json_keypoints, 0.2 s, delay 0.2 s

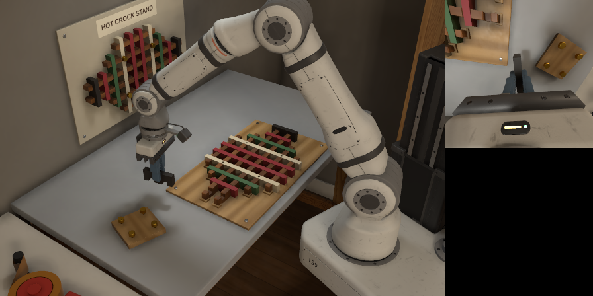R 360 -427 888, 0 -1 -100, 84 54 0, 13. Base. Camera 803 534 1671, -46 -69 -56, -83 56 -2
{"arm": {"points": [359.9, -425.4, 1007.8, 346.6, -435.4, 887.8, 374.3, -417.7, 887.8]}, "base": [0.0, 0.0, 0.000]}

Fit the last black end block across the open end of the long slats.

{"arm": {"points": [285.0, -368.5, 1005.5, 276.0, -373.6, 885.5, 294.4, -365.5, 885.5]}}
